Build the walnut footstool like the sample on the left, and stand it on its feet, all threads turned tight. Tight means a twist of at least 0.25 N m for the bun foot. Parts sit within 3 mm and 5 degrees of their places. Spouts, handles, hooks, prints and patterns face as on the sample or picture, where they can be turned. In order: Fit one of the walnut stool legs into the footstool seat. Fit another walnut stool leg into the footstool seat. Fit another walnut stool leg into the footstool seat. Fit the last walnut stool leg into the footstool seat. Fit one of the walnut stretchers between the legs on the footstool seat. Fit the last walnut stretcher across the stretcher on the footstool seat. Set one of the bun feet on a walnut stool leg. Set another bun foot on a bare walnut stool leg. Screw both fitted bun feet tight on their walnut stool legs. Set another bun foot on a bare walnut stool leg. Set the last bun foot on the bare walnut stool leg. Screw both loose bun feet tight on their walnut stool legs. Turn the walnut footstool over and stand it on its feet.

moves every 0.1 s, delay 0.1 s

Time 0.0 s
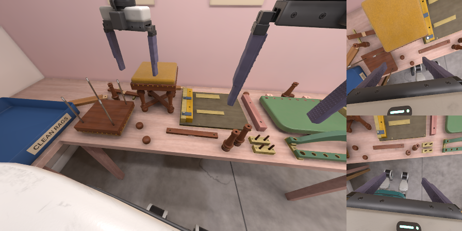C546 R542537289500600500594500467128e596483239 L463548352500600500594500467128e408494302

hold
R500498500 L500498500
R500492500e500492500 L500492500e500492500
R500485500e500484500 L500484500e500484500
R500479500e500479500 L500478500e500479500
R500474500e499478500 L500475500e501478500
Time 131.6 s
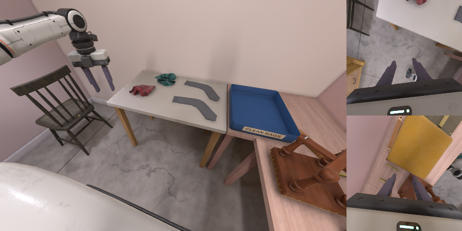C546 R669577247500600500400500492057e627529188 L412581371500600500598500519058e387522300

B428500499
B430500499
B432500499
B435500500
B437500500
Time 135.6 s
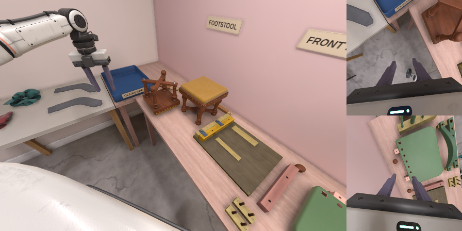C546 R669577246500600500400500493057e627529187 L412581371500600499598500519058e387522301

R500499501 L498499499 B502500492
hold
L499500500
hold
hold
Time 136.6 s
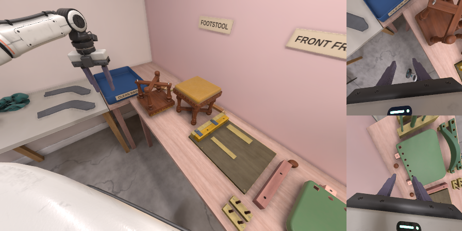C546 R672584247500600500400500493057e627530188 L412581371500600500598500519058e387522300

R516542500
R516542500
R516543500
R515543500
R512540500
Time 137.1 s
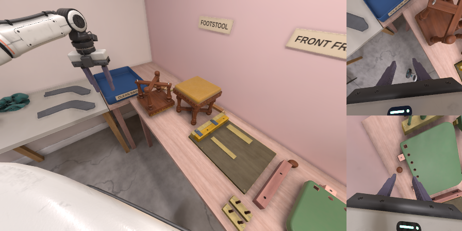C546 R681608247500600499400499493057e628531193 L412581371500600500598500519058e387522300

R507535500
R503527500
R501519500
R500509500
hold
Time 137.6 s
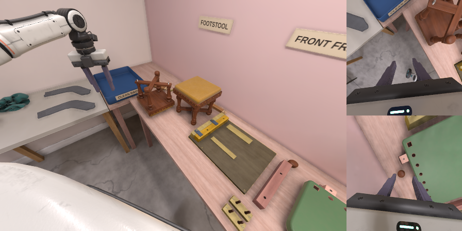C546 R683623247500600500400500493057e629534200 L412581371500600500598500519058e387522300

R500500500
hold
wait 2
R506510506
R510521510
R508529508
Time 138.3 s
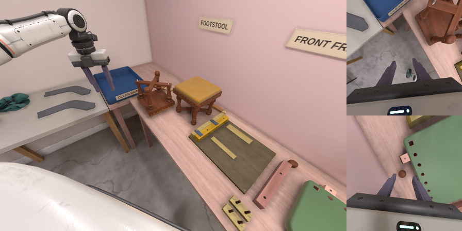C546 R685626248500600500400500493057e629535203 L412581371500600500598500519058e387522301

R503531502
R501528500
R500524500
R500518500
R500513500
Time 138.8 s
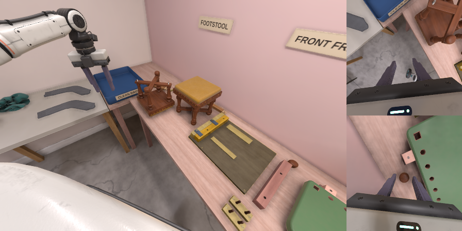C546 R686641249500600500400500493057e628543213 L412581371500600500598500519058e387522300

hold
R501502500
R500500500
R500500500500500500460
R500500500500500500460
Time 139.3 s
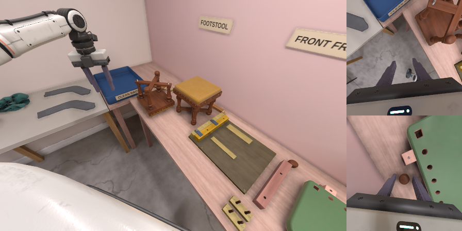C546 R686644249500600500400500493057e627545215 L412581371500600500598500519058e387522300

R500500500500500500460
hold
R500500500500500500460
hold
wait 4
R499486500500498500500 L499503499
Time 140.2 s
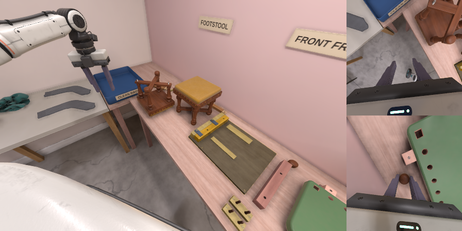C546 R686644249500600500400500493035e627545215 L412581371500600500598500519058e387522300

R497471500500495500500 L499505499
R492460501500490500500
R485458504500485500500 L499501500
R473465510500479501500 L500500500
R462473516499474501500
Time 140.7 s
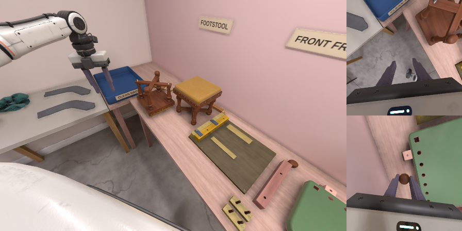C546 R681626251501600500403501474035e629536204 L411582370500600500598500519058e386523300

R457479520499472500500
R456482522500471501500
R456483521500471501500
R456482521500471501500
R455482521499471501500
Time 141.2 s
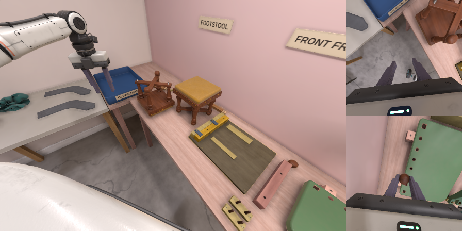C546 R658615262501600500431501428035e628533194 L411582370500600500598500519058e386523300

R455483521499471501500
R456483521500471501500
R456482521500471501500e500489511
R456482521500471501500
R456482521500471501500
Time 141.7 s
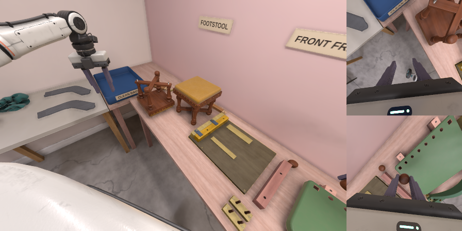C546 R634605273501600500480500402035e628530198 L411582370500600500598500519058e386523300

R456483520500471501500
R456483520500472501500
R456483521500472501500
R456482521500471500500
R456482521500471500500e493483530
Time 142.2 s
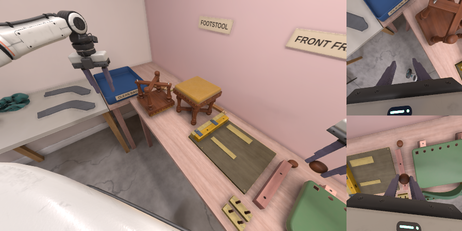C546 R609595285500600500535500406035e627524210 L411582370500600500598500519058e386523300

R457482521500471501500
R457482521500471501500
R457483520500472500500
R460484519500473500500
R464485518500476501500e485488528
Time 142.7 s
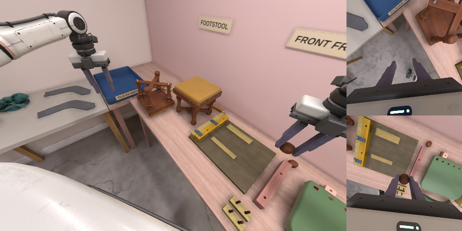C546 R586586296501600500579499439035e622516228 L411582370500600500598500519058e386523300

R472488514500482501500
R480492509501487500500
R490496504501493500500
hold
hold
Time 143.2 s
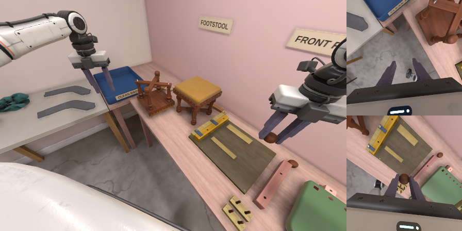C546 R574581301500600500592500461035e616512239 L411582370500600500598500519058e386523300

hold
hold
B500500497
B500500490
B500500482
B500500475
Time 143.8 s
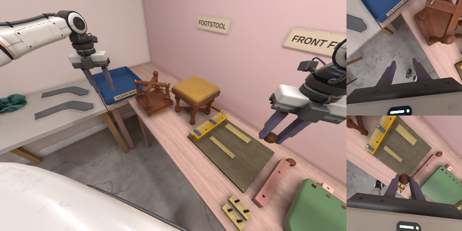C546 R574581301500600500592500461035e616512239 L411582370500600500598500519058e385523299

L501500500 B500500468
B500500461
B501500455
R501500500 B501500449
L501500501 B501500444
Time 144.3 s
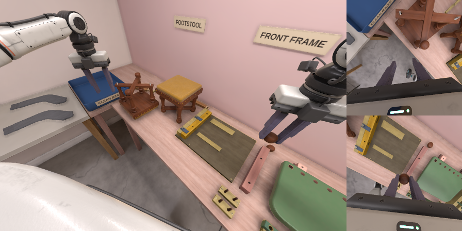C546 R574581301500600500592500461035e616512241 L411582370500600500598500519058e384523298

B500500439
R500500499 B500500434
B501500429
B501500426
B501500423
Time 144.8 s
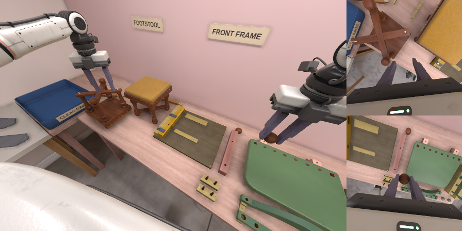C546 R574581301500600500592500461035e615512242 L412582371500600499598500519058e384523297

B500500421
L501499500 B500500419
B501500418
R501500500 B501500417
B501500417
